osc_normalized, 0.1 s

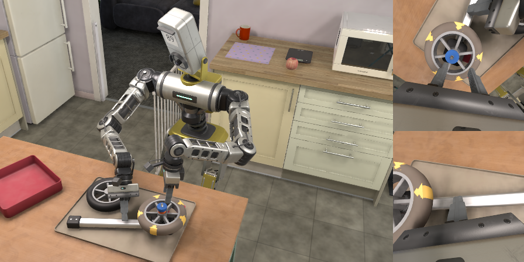R 636 22 46, 55 35 -76, 53 -84 0, 0. L 552 154 147, 12 -9 -99, -83 -55 -5, 47. Base. Camera 1440 645 1118, -76 -33 -56, -42 91 4

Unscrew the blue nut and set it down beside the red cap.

[0.000, 0.000, 0.000, 0.000, 0.000, 0.000, 1.00, 0.043, -0.009, -0.003, 0.047, 0.050, -0.072, 0.14, 0.000, 0.000, 0.000]
